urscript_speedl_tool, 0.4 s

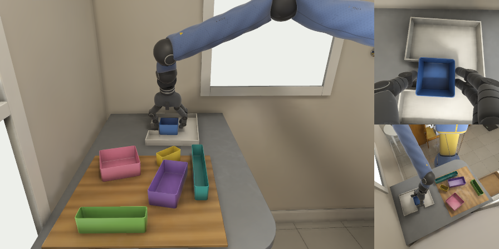R -75 455 1061, 0 92 39, 100 1 -1, 87, tips 0 -56 177, 15 53 178, -15 53 178. Base. Camera 506, 0 40 92, 100 -1 0

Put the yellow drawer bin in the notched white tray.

speedl(in_tool([0.009, -0.001, -0.021, 0.00, 0.00, 0.00]), a=5)
rq_move(102)
set_thumb([0.000, 0.002, 0.000])
set_index([0.000, 0.000, 0.000])
set_middle([0.000, 0.000, 0.000])
set_base([0.000, 0.000, 0.000])
